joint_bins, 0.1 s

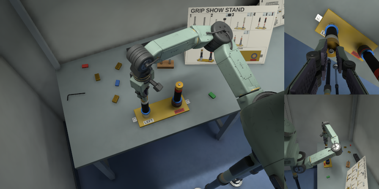R joints 0 107 -68 101 -68 107 -107, 494 370 1025, 0 0 -100, 56 -83 -1, 15. Torso joints 616. Base. Camera 35 483 1893, 47 -11 -88, -33 -94 -6

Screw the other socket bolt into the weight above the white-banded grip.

126 125 130 127 125 132 88 32 128 128 128 128
